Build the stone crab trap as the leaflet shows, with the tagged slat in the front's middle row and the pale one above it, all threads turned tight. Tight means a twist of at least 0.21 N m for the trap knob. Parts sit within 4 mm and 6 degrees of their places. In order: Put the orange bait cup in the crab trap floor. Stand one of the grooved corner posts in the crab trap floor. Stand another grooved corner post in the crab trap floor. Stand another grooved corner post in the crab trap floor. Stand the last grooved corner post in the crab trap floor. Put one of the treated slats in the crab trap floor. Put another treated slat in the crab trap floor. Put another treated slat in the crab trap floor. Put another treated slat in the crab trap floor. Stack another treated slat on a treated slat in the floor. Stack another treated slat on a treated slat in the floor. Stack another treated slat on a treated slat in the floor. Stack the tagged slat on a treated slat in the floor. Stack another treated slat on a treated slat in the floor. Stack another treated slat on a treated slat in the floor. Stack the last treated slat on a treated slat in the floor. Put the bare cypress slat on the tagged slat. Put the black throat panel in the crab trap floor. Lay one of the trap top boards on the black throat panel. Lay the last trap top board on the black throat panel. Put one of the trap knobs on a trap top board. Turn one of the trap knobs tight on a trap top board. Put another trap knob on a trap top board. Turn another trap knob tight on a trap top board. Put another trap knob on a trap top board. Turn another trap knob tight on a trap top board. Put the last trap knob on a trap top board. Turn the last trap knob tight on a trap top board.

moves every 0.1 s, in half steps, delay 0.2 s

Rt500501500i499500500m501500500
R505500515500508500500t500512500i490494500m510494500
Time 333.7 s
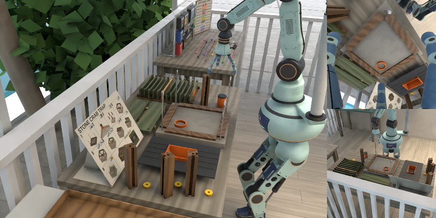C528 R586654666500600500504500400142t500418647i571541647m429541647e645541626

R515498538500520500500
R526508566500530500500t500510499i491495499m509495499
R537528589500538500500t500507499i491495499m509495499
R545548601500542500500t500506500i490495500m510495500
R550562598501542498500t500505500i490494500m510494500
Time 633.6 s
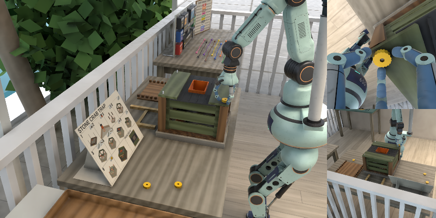C528 R583667595500600501468499595043t500471647i526515647m474515647e643544610

R500500500500382500500
R500500500501382498500
R500500500501386498500
R500500500498384499500
R500500500498382499500
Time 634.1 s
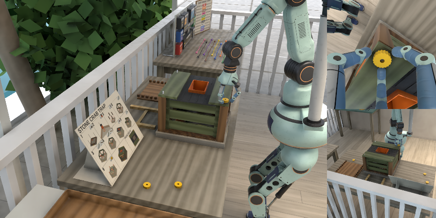C528 R583667595500600501401500513043t500471647i526515647m474515647e644544610

R500500500500384500500
R500500500500386500500
R500500500500384500500
R500500500500384500500
R500500500500384500500
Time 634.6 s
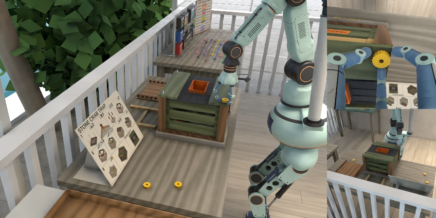C528 R583667595499600500443499418043t500471647i526515647m474515647e644544610

R500500500500384500500
R500500500500384500500
R500500500500382500500
R500500500500384500500
R500500500500382500500t500506500i495497500m505497500
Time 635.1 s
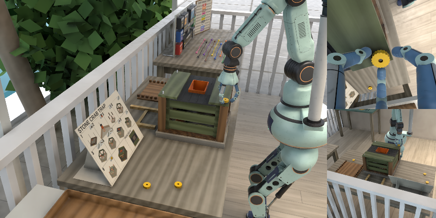C528 R583667595500600499548500412043t500471647i526515647m474515647e644544610

R500500500500384500500t500512500i489494500m510494500
R500500500500392500500t500512500i489494500m510494500
R500500500500434500500t500504500i489494500m510494500
R502500501500476500500t500504497i496497497m503498497
Rt500510494i490493492m510495493
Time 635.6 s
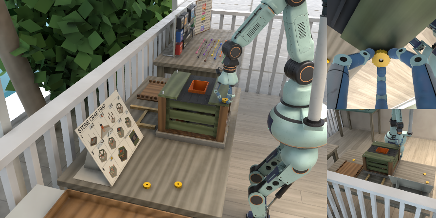C528 R583667595500600500600500497028t500478648i519511648m481511648e643544610

R501502498t500516492i484490489m517492489
R501500498500508500500t500515493i485492491m515493491
R501498498500550500500i485491492m515492492
R501498498501596498500m514491492
R500498500501616498500i484492491
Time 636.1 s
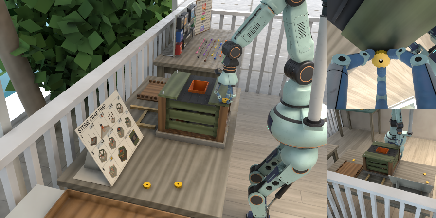C528 R583667595500600500600500495026t500478646i519509646m483511646e643544610

R500498500500618500500
R502498501502620501500
R502498501502618501500
R500498500500618500500
R502498501500620500500
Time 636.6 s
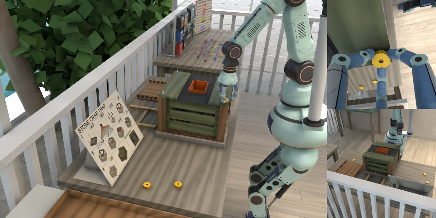C528 R583667595500600500543500410026t500478646i518510646m482511646e643544610

R502498501500618500500
R502498501500616500500m515489492
R502498501500616500500
R502498501500618500500
R502498501500618500500
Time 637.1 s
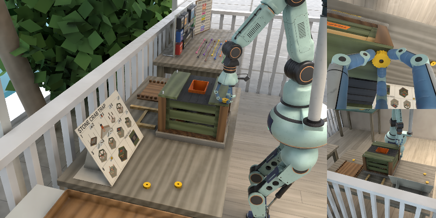C528 R583667595500600500437499422026t500479646i518510646m482511646e643544610

R502498501500618500500
R502498501500618500500
R502498501500618500500
R502498501500618500500
R502498501500618500500
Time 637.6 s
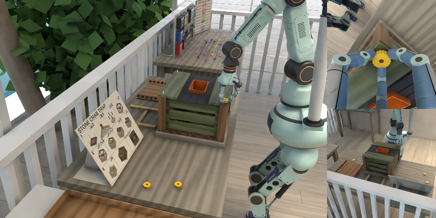C528 R582667595499600500403499522026t500479646i519510646m482511646e643544610

R503498499500618500500i483492492m513488492
R503498499500620500500
R502498501500618500500
R503498499501618498500
R503498499501618498500
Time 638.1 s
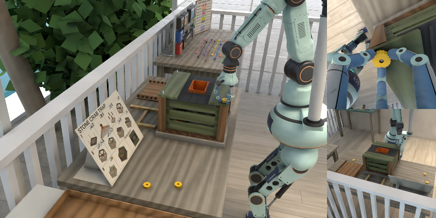C528 R582667595499600500477500597026t500479646i519510646m482511646e643544610

R503498499502618501500
R503498499502618501500
R503498499500608500500t500510496i487494494m510491494
R503498499500564500500t500503499i495498498m504497498
R501498498500508500500t500499500i501501500m499501500
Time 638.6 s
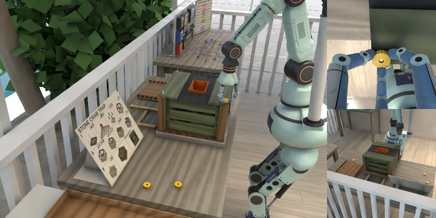C528 R582667595500600500577499564026t500479646i519510646m482511646e643544610

R501498498500448500500t500497500i503502500m497502500
R501500498500404500500t500496500i504502500m496502500
R501500498500388500500t500494500i505503500m494503500
R500500500498384499500
R500500500498382499500m497502501
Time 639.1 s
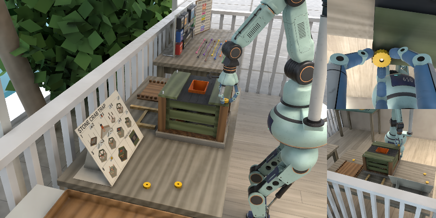C528 R583667595500600501554499584034t500474646i522512646m479512646e643544610

R500500500500384500500
R500500500500382500500
R500500500500384500500
R500500500498382499500
R500500500498382499500
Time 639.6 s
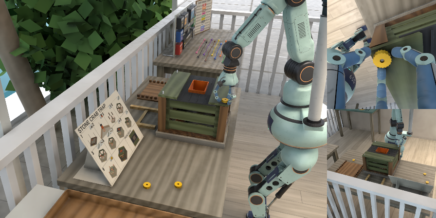C528 R583667595500600501449499586043t500470647i525515646m475515647e643544610

R500500500500386500500
R500500500500384500500
R500500500500384500500
R500500500500382500500
R500500500501384498500
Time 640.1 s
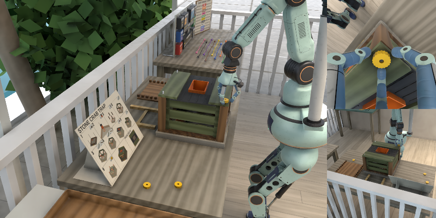C528 R583667595499600500400499493043t500470647i525515646m475515647e643544610

R500500500501384498500
R500500500500382500500
R500500500498384499500
R500500500498386499500
R499500502500382500500
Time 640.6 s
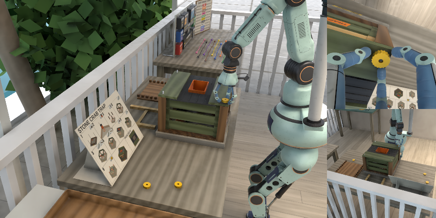C528 R583667595500600500462500408043t500470647i525515646m475515647e643544610

R500500500500384500500
R500500500500382500500
R500500500500384500500
R500500500500384500500t500506500i495497500m505497500
R500500500498382499500t500512500i490494500m511494500
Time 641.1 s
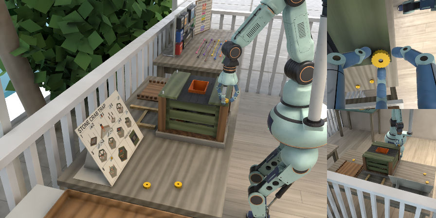C528 R583667595501600500565499424043t500470647i525515646m475515647e643544610

R500500500498390499500t500512500i490494500m511494500
R500500500500432500500t500509500i490494500m510494500
R501500498500478500500t500504497i495496496m505497496
Rt500510494i488492492m512493492
R500502500500500500500t500514492i483489489m516490489
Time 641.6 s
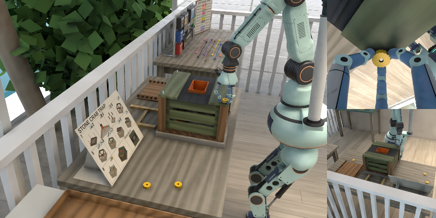C528 R583667595501600500600499500028t500478648i519511648m482511649e643544610

Ri483490490
R501498498499508502500t500510496i488493494m511493494
R501498498499550502500t500509496i489494494m510494494
R501498498501594503500i488493494m510493494
R500498500502614501500t500511495i486493493m511491493
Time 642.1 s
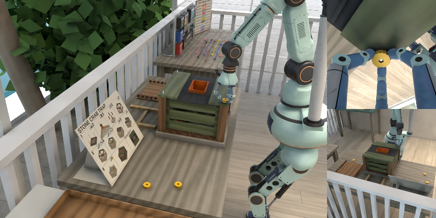C528 R583667595500600500600500493027t500478646i519510646m483511646e643544610

R500498500500616500500t500513495i484492492m513490493
R500498500500616500500t500513494i483491491m514490492
R500498500500618500500
R500498500502616501500t500513494
R500498500502616501500
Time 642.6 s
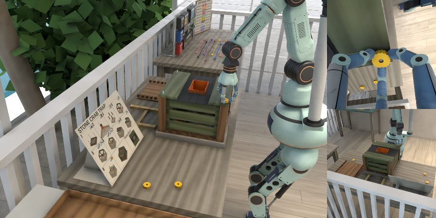C528 R583667595500600500541500409026t500478646i519510646m483511646e643544610

R502498501500618500500
R502498501500616500500
R502496501500616500500
R502496501500616500500
R502498501500616500500m514489492
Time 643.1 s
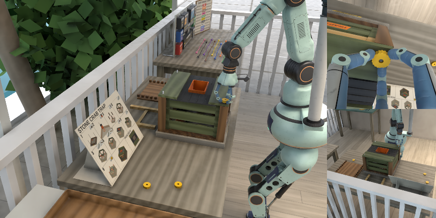C528 R582667595500600501436501423026t500478646i519510646m483511646e643544609

R503498499500618500500
R503496499502618501500
R503496499502618501500
R503496499500616500500
R502496501500616500500
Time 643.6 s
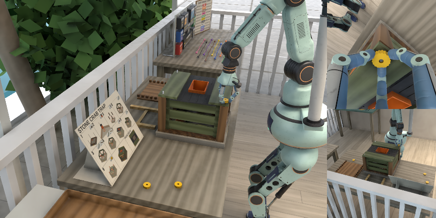C528 R582667595500600500403500524026t500479646i518511646m482511646e643544609

R503496499500618500500
R503496499500618500500
R503496499500616500500
R503496499502618501500
R503496499502616501500
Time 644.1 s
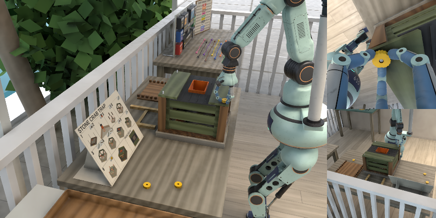C528 R582667595501600499478501597026t500479646i519511646m482511646e643544610

R503496499500616500500
R503496499500618500500
R501496498500610500500t500509496i487493494m510491494
R501494498502562501500t500503498i495498498m504497498
R501494498502508501500t500499500i501501500m499501500
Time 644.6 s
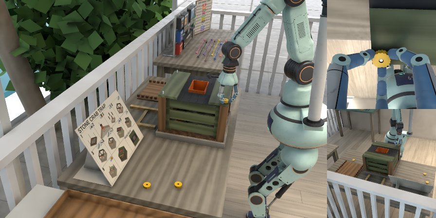C528 R582667595500600499577500564026t500479646i519510646m483511646e643544610

R501494498500448500500t500497500i503502500m497502500
R500496500498404499500t500496500i504502500m496503500
R500498500498386499500t500494500i505503500m493503500
R500500500498386499500
R500500500500384500500m496501500
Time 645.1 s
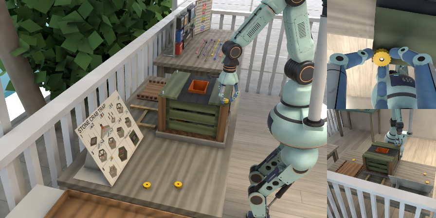C528 R583667595500600500553500585035t500474646i523513646m479513646e643544610

R500502500500384500500
R500500500498382499500
R500500500498386499500
R500500500500384500500
R500500500500384500500
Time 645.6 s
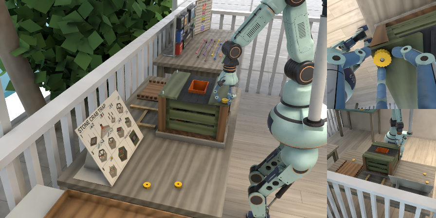C528 R583667595501600500448501585043t500470646i526515646m474515646e643544610

R500500500498384499500
R500500500498384499500
R500500500500384500500
R500500500500384500500
R500500500500386500500
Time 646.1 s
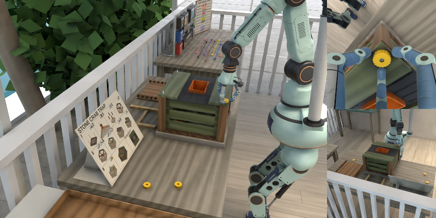C528 R583667595500600500400500491043t500470646i526515646m474515646e643544610

R500500500500384500500
R500500500500382500500
R500500500500384500500
R500500500501382498500
R500500500501384498500
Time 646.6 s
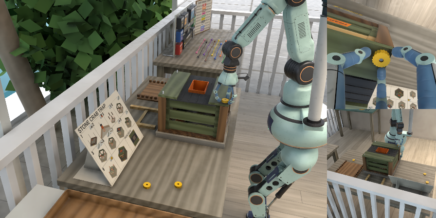C528 R583667595500600500463500407043t500470646i526515646m474515646e643544610

R500500500500386500500
R500500500498386499500
R500500500498382499500
R500500500500384500500t500505500i495497500m505497500
R500500500500384500500t500511500i490494500m510494500
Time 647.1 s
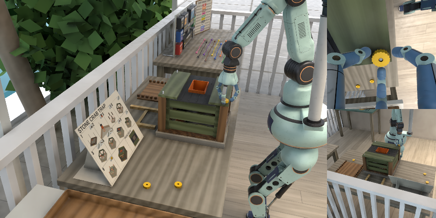C528 R583667595500600500566500425043t500470646i526515646m474515646e643544610

R500500500500392500500t500511500i490494500m510494500
R500500500500432500500t500511500i489494500m510494500
Rt500502498i496497497m503498498
R501502498500496500500t500507495i490493493m510495493
R501502498t500513492i484490489m516491489
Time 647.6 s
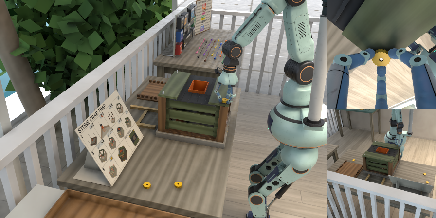C528 R582666595500600500600500500028t500478648i519512648m481511648e644544610

Rt500513494i485491492m514492492
R500498500500508500500t500513494i484491491m515491492
R500498500498548499500
R500498500498588499500t500511496i486493493m512493494
R500498500500606500500t500509496i488494494m510493495
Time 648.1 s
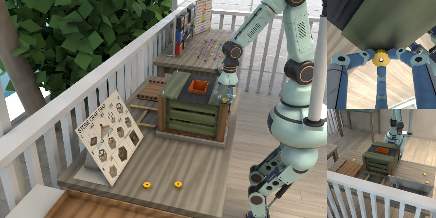C528 R583667595500600500600500494026t500478646i519510646m483510646e643544610

R501498498500608500500t500511496i486493493m512492494
R500498500500608500500t500512495i484492492m514491492
R500498500500608500500t500513494m514490492
R500498500500610500500
R500498500500610500500i483492491
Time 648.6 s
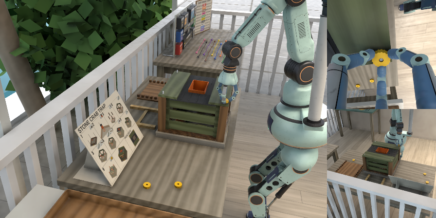C528 R582667595499600499549500413026t500478646i519510646m482511646e643544610

R500498500501610498500
R500498500501608498500
R500498500502610501500
R502496501502610501500
R502496501500610500500
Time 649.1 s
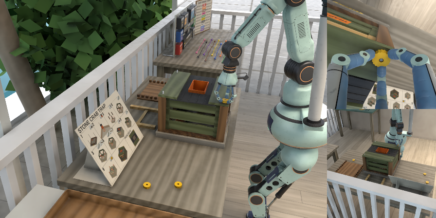C528 R582667595500600500449500414026t500479646i519510646m482511646e643544610

R500498500500610500500
R500498500500610500500
R502496501500610500500
R502496501502608501500
R502498501502608501500
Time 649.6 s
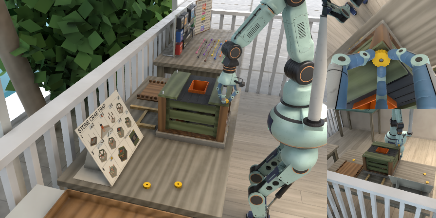C528 R582667595500600500400500500026t500479646i518511646m482511646e643544610

R502496501499612502500
R502496501499612502500
R503496499500610500500
R503496499500604500500
R503496499500582500500t500512495m514488491
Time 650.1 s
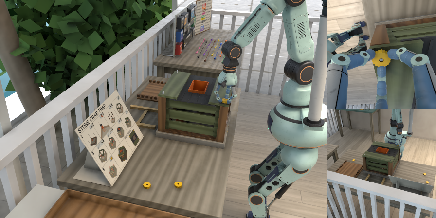C528 R582667595500600500450500586026t500479646i519510646m482511646e643544610

R501496498500560500500
R501496498500550500500i481494491m512486492
R501496498500546500500
R500496500500546500500t500511495i480495491m511484492
R500496500502544501500
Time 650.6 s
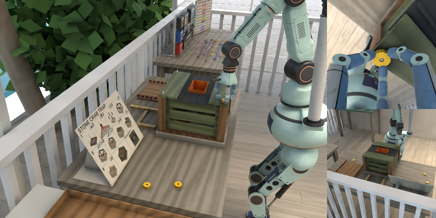C528 R582667595500600500513500599026t500479645i520509646m484513646e643544610

R501496498502534501500
R501498498500522500500i480496491m509482492
R500498500500516500500
R500496500500516500500
R499496497500516500500i480497491m507481492
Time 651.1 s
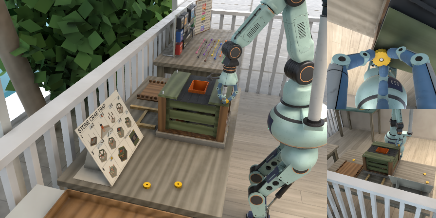C528 R583667595500600500542500591026t500479646i520509646m485514645e643544610

R499498497500518500500
R500498500500518500500i479498491m507479492
R500500500500498500500
hold
hold
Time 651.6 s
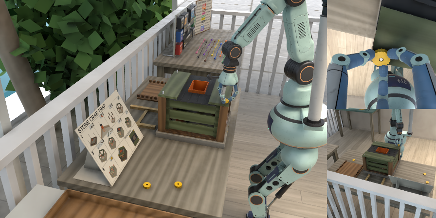C528 R583667595500600500553500585026t500478646i519510646m485513645e643544610

Ri482496492
hold
Rt501511496i486495494m507483493
R501498498500490500500t500505499i494498498m504494498
R501498498500476500500t500499500i500501500m499500500
R501498498500478500500t500497500i502501500m498501500
Rt500495500i504502500m496502500
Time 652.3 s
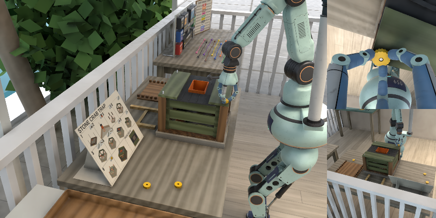C528 R583667595500600500544500590027t500478646i518511646m484513646e643544610

Rt500492500i507503500m491503500
Rt500494500i508503500m491502500
Ri505502500
R500498500
R500478500
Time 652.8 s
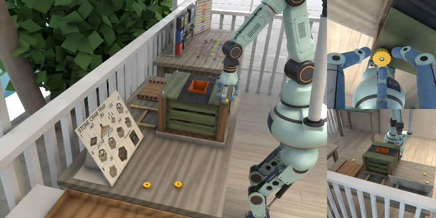C528 R583667595500600500538500593044t500470646i526515646m475516646e643544610

R499454504500498500500
R491446535500490500500
R480450576501478498500
R469466604501474498500
R466486616500474500500
